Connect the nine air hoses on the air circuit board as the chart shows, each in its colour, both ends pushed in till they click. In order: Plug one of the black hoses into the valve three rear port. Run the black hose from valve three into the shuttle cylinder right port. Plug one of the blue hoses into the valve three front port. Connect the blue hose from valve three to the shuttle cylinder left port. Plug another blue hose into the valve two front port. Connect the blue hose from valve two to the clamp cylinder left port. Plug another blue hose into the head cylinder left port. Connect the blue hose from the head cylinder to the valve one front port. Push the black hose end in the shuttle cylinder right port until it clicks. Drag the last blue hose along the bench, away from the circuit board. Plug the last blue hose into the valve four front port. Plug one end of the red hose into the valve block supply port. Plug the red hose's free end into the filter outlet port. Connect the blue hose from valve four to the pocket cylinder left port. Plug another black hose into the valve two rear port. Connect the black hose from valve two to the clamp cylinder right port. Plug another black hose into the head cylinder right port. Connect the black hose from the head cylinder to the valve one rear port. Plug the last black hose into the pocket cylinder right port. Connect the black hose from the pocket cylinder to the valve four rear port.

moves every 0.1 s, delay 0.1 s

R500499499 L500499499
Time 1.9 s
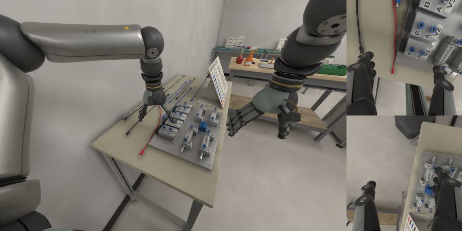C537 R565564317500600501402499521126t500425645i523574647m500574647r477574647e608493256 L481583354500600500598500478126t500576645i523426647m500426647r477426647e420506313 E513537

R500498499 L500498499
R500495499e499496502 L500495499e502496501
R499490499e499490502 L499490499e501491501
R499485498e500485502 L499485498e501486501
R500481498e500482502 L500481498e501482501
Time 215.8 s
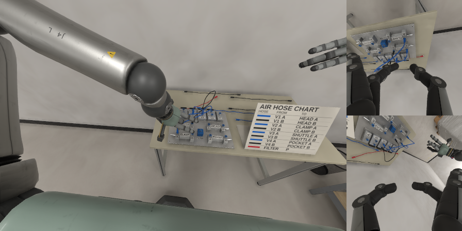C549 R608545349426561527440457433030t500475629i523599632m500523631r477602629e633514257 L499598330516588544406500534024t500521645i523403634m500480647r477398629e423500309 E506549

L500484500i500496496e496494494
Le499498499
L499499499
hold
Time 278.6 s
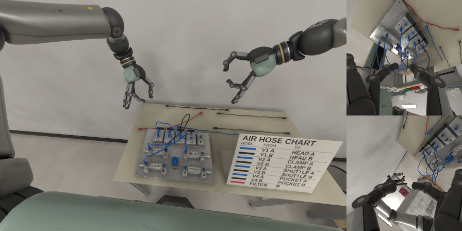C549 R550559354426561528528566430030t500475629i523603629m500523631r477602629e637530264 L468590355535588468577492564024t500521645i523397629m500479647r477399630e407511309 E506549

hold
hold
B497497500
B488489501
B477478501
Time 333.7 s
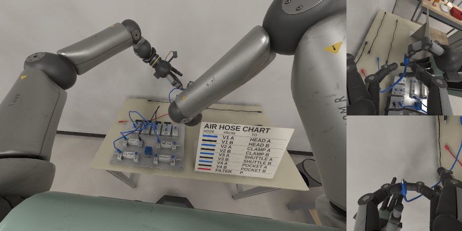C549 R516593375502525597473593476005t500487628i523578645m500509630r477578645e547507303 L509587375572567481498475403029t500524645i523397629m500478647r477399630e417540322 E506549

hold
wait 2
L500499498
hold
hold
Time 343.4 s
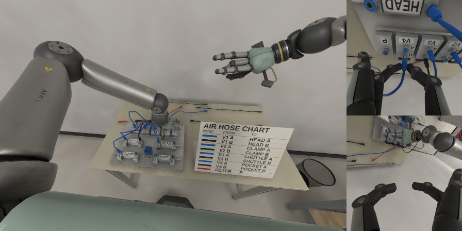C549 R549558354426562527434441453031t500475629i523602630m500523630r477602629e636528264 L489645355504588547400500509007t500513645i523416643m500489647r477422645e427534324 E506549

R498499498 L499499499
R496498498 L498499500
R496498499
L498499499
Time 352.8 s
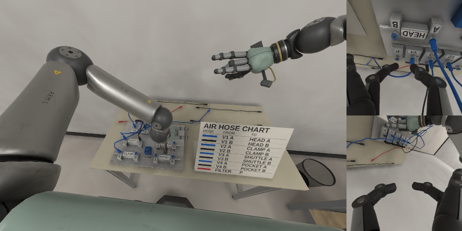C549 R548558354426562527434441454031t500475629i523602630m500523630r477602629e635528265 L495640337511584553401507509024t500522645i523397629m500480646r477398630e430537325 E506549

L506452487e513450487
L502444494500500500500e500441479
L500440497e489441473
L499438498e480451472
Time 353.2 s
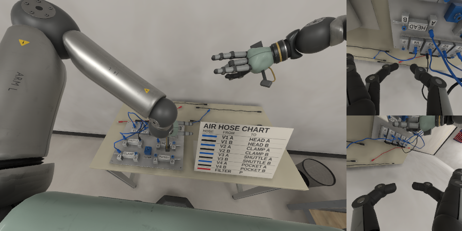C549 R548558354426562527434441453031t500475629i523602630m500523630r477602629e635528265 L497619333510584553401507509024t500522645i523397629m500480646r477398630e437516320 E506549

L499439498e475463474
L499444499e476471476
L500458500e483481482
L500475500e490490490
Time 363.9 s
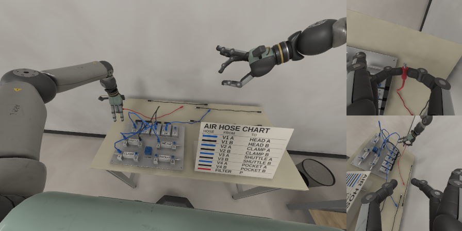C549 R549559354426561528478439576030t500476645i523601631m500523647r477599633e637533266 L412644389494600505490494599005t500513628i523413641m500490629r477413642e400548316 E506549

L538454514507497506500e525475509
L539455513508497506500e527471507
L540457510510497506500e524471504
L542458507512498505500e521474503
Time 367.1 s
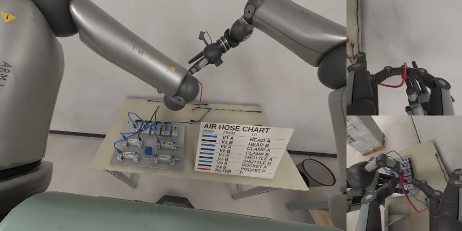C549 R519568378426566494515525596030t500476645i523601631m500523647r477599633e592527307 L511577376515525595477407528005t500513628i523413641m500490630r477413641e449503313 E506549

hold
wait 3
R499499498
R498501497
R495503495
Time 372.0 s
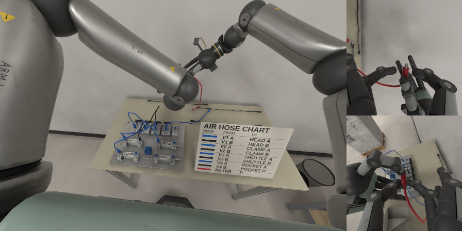C549 R514572376425566494515525596007t500486644i523578645m500510646r477579644e593531307 L511576376515525595477407528030t500525629i523398629m500477631r477397629e449503313 E506549

L498500498
L496500498
L493500499
L485502499
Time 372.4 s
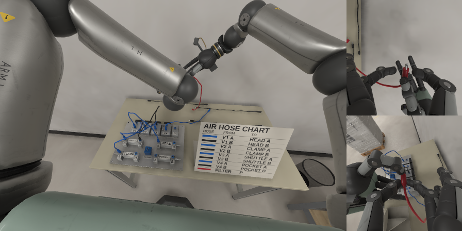C549 R514572376425566494515525596007t500486644i523578645m500510646r477577645e593531307 L510577376515525595477407528030t500525629i523398629m500477631r477397629e448504313 E506549

L475503499
R498499498501499499500 L465500499e467496497
R497500497502496497500 L455493500e451492491
R497500495505491495500 L451487500499498500500e441492487
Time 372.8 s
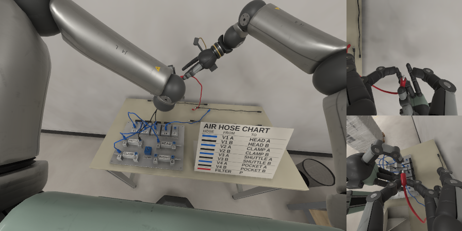C549 R514572376426567494515525596007t500486644i523578645m500510646r477577645e593531307 L500577376515525596477407528030t500525629i523398629m500477631r477397629e439502312 E506549

R496501494508486492500e473476503 L450482499497496501500e443496483
R495502493510482489500e464470502 L457481499494491503500
R497502493512479488500e459469501 L465483497491486504500
R499503492512477487500 L473484496487482504500e513479486
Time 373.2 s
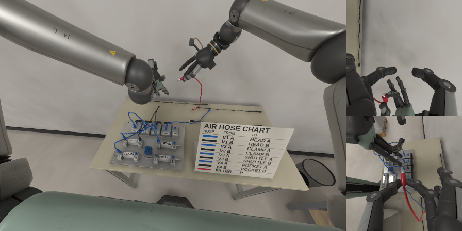C549 R513573375436576488498513599007t500486644i523578645m500510646r477577645e584522308 L480571377508530595477408531030t500525629i523398629m500477631r477397629e419498305 E506549

R500504491511477486500 L478485496484480504500e522473481
R498506490511477486500 L478486495482479502500e522471477
R496508490510477485500 L476486494481480499500e514477478
R495510489510477484500 L474485494479483496500e499488485
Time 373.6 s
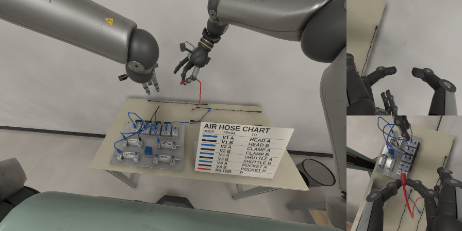C549 R512576372457589484465500593007t500486644i523578645m500510646r477577645e568510306 L467566376481550585471415544030t500525629i523398629m500477631r477397629e424487296 E506549

R494510489510477484500 L472486495478485494500e487498493
R495512488511476485500 L471487496477487490500e481503497
R496513488512477486500 L472488496478489487500
R498514488513477488500 L472487495479491485500
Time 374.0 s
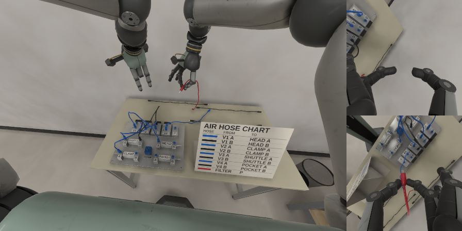C549 R511581368484598488434498575007t500486644i523578645m500510646r477577645e555503302 L456560373470576558453435560030t500525629i523398629m500477631r477397629e420484291 E506549

R498514487514476489500 L472486494480493482500
R499514486515477490500 L473487494483496479500
R499516486517477491500 L471488495485497477500
R498517486517476493500e509487489 L471489495487499476500
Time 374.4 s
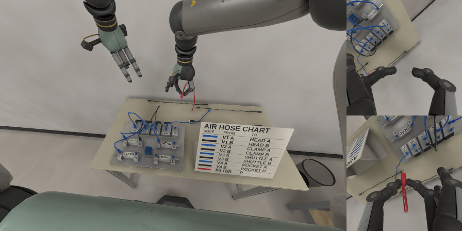C549 R510588363502600507412499547007t500486644i523578645m500510646r477577645e555497297 L444555371489594531433470568030t500525629i523398629m500477631r477397629e407488289 E506549

R499517487517476495500e509488490 L472490495489501475500e475514496
R500519487516476497500e512492493 L474490495492501474500e476512492
R501520487513475498500 L475490495495502474500e475515491
R501522486511474499500 L475490494498503473500
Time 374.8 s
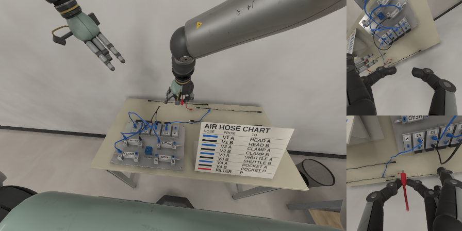C549 R509596359503594534401499513007t500486644i523578645m500510646r477577645e561491293 L432551369525596515429508570030t500525629i523398629m500477631r477397629e395494285 E506549

R501525486508473501500e527513509 L475491494500503473500
R500531486505476501500e535527519 L476493495502502474500
R501538486503480501500e537541526 L479494496503502476500
R502544485502484501500e530547526 L484495496503502480500
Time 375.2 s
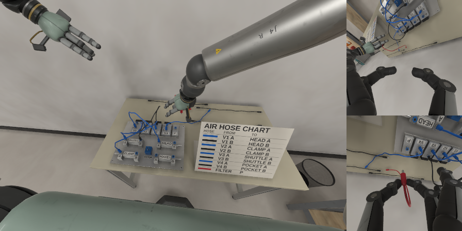C549 R509607354488589544403500474007t500486644i523578645m500510646r477577645e571496297 L421547368562578512441535573030t500525629i523398629m500477631r477397629e382505281 E506549

R502550486501488501500e522551525 L489496496502501487500
R499551492500491500500e510549523 L495497496502500493500
R496549501500494500500e502550521 L499497497501500497500
R493541512500496500500e499546517
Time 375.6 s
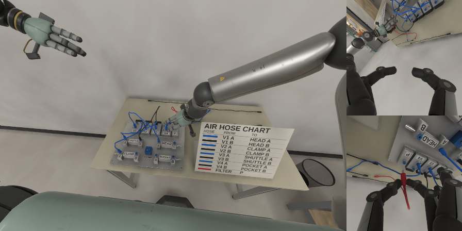C549 R509628349480588542410500456007t500486644i523578645m500510646r477577645e581517307 L416545366577562514451544575030t500525629i523398629m500477631r477397629e375512278 E506549

R492532520
R494520520
R496511513
R498503506
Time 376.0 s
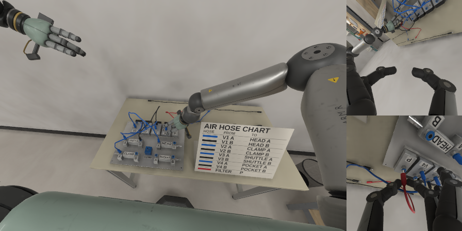C549 R505643356479589541412500453007t500486644i523578645m500510646r477577645e578532312 L416545366578562514451544575030t500525629i523398629m500477631r477397629e375512278 E506549

hold
hold
hold
hold
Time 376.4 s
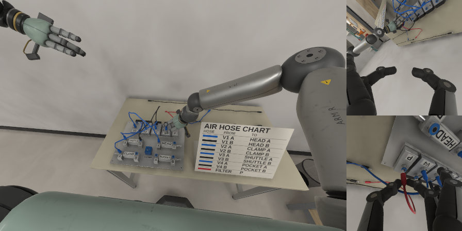C549 R505644358478589541412500453007t500486644i523578645m500510646r477577645e578533313 L416545366578562514452544575030t500525629i523398629m500477631r477397629e375512278 E506549

hold
hold
R502498500 L504499498
hold
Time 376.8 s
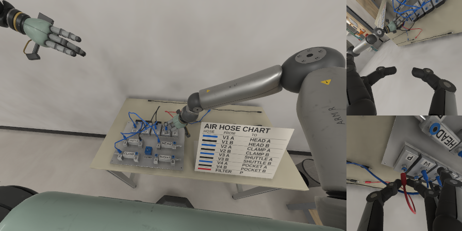C549 R505644358478589541412500453007t500486644i523578645m500510646r477577645e578533313 L416545366578562514452544575030t500525629i523398629m500477631r477397629e375512278 E506549

hold
hold
R500501500501500501500
R498502501501500502500e505511501
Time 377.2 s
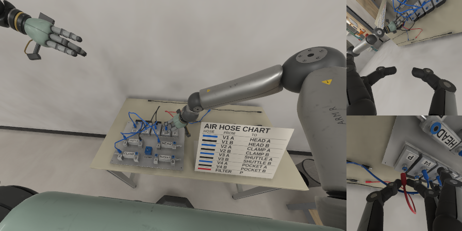C549 R505644359478588541412500453007t500486644i523578645m500510646r477577645e578533313 L416545366578562514452544575030t500525629i523398629m500477631r477397629e375513278 E506549

R497504503502500504500e508516501
R497504504502500504500e510516500
R498504503502500504500
R498502502
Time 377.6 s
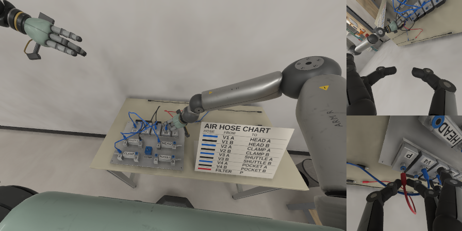C549 R503646360474586543412497453007t500486644i523578645m500510646r477577645e581538313 L416545366578562514451544575030t500525629i523398629m500477631r477397629e375512278 E506549

R500501500501500501500
L501499498
hold
hold
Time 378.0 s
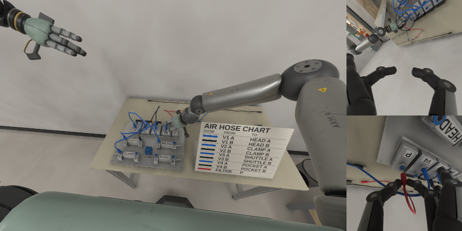C549 R503646361473585544412496453007t500486644i523578645m500510646r477577645e582540313 L416545366578562514452544575030t500525629i523398629m500477631r477397629e375512278 E506549

R501501499
R501502499
R501503498
R501504499
R501504499
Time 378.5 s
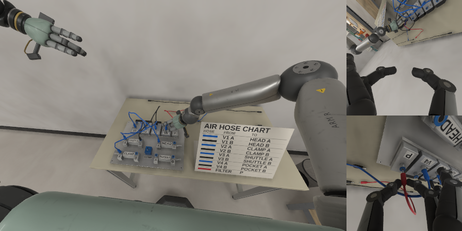C549 R503647361473585544412496453007t500486644i523578645m500510646r477577645e582541313 L416545366578562514452544575030t500525629i523398629m500477631r477397629e375512278 E506549

R501502499
hold
hold
Rt500523488i500501500m500466478r500501499
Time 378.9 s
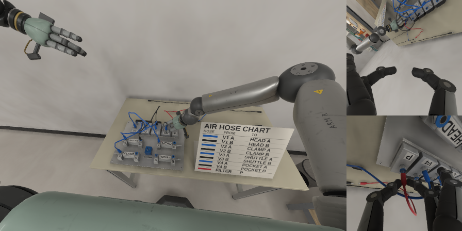C549 R503649361473585544412496453007t500486644i523578645m500510646r477577645e582542313 L416545366578562514452544575030t500525629i523398629m500477631r477397629e375512278 E506549

R502501499t500525487m500463476
R502502499t500525486m500463475
R502503499i500499500
R502505499
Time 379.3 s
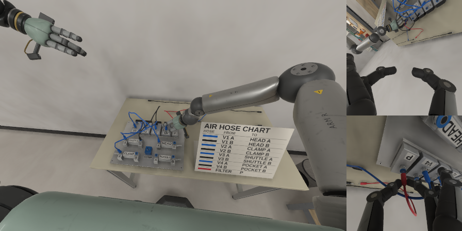C549 R503649361473585544412496453006t500487644i523579645m500510646r477578645e582542313 L416545366578562514452544575030t500525629i523398629m500477631r477397629e375512278 E506549

R502508499r500499501
R501509499
R502510498
R502510498
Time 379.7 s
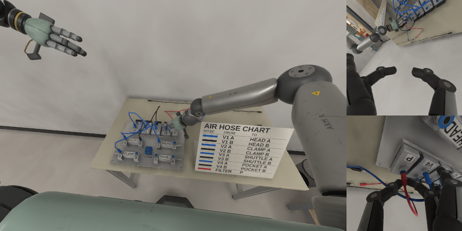C549 R503650362472585545412496453005t500488643i523578645m500511646r477578645e582543314 L416545367578562514452544575030t500525629i523398629m500477631r477397629e375513279 E506549

hold
R502504498
R502501498
R502500498
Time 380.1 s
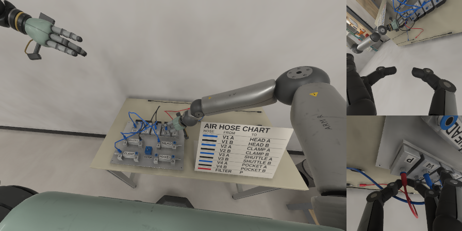C549 R503651362472585545412496453005t500488643i523578645m500511646r477577646e582544314 L416545367578562514452544575030t500525629i523398629m500477631r477397629e375513279 E506549

R502498498
hold
hold
Rt500523488r500501499
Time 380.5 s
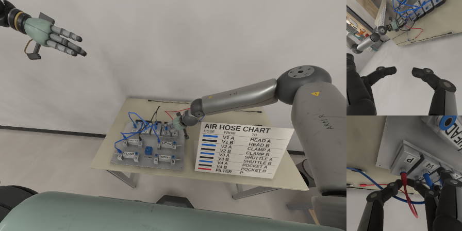C549 R503651361473585544412496453005t500488643i523578645m500511646r477577646e582544313 L416545366578562514452544575030t500525629i523398629m500477631r477397629e375512278 E506549

Rt500516492i500507497m500472484r500507496
Rt500502498i500517491m500492495r500516491
Rt500492501i500519489m500507500r500517490
Rt500490501i500516490m500509500r500514491
Rt500490502i500510492m500510501r500511492
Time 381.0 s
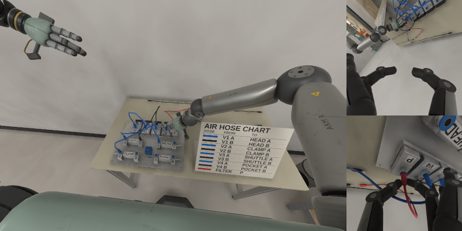C549 R503651361473585544412496453009t500486644i523591638m500512646r477590639e582544313 L416545366578562514452544575030t500525629i523398629m500477631r477397629e375512278 E506549

Rt500494501i500507494r500508493
Rt500498500m500502500r500506495
hold
R501497497m500499500
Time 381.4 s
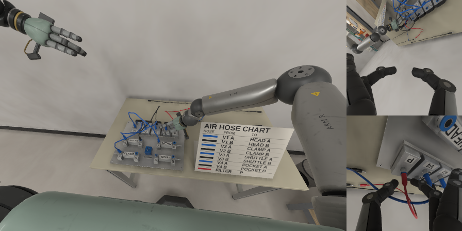C549 R503651361473585544412496453026t500478645i523600632m500521647r477600631e582543313 L416545366578562514452544575030t500525629i523398629m500477631r477397629e375512278 E506549

R503495493m500499500
R506492488
R508489483e509490496
R510484478e510486495
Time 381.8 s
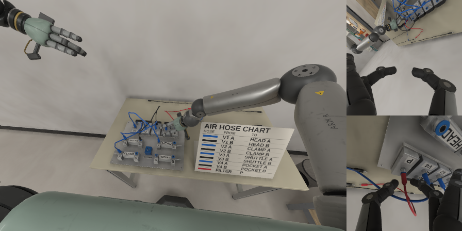C549 R504650359473585544412496453025t500478644i523602630m500520647r477602629e584542313 L416545366578562514452544575030t500525629i523398629m500477631r477397629e375512278 E506549

R510477476e512481493
R508468478e513476491
R506460482e510472490
R504450489e509465487
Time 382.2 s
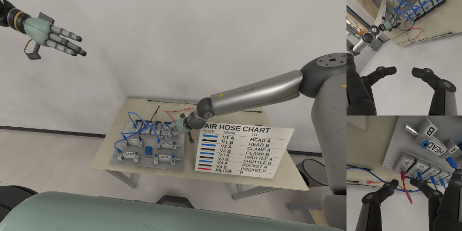C549 R508639350473585545412496453025t500478644i523602630m500520647r477602629e589534310 L416545366578562514452544575030t500525629i523398629m500477631r477397629e375512278 E506549

R502443495e508461484
R501437498e506461482
R501437499e505462480
R501438500e505465479
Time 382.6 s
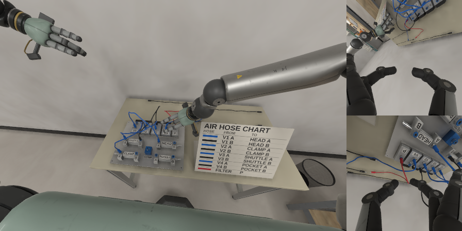C549 R509616347472585544412496453025t500478644i523602630m500520647r477602629e593518303 L416545366578562514452544575030t500525629i523398629m500477631r477397629e375512278 E506549

R501442500e504470480
R501455499e502479485
R501470499e501487490
R501486500
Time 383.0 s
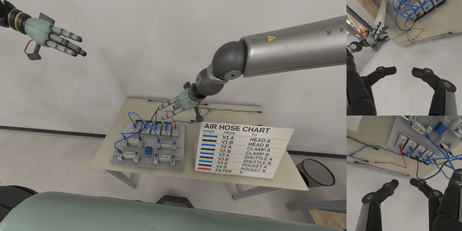C549 R509592347472585544412496453024t500478644i523602630m500520647r477602629e596505294 L416545367578562514452544575030t500525629i523398629m500477631r477397629e375513279 E506549

R501495500
hold
hold
hold
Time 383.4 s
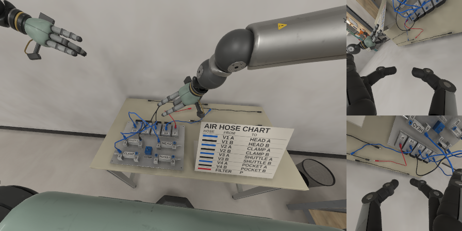C549 R509589347473585544412496453024t500478644i523602630m500520647r477602629e596503293 L416545367578562514452544575030t500525629i523398629m500477631r477397629e375512279 E506549

hold
hold
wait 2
B502500500
B510498500
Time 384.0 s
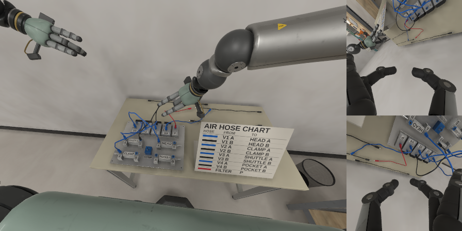C549 R509589347473585544412496453024t500478644i523602630m500520647r477602629e596503293 L416545367578562514452544575030t500525629i523398629m500477631r477397629e375512279 E506549

B521496500
B532494500
B540493500
B545491500
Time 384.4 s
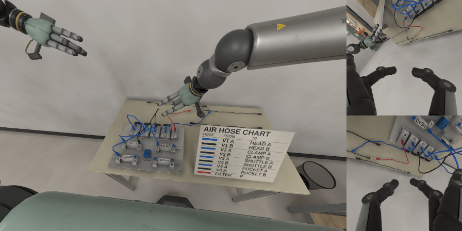C549 R509588348473585545412496453024t500478644i523602630m500520647r477602629e597503295 L417544368578561514451544576030t500525629i523398629m500477631r477397629e376513281 E506549

B548491500
R500498495 B549491500
B544492501
B538493501
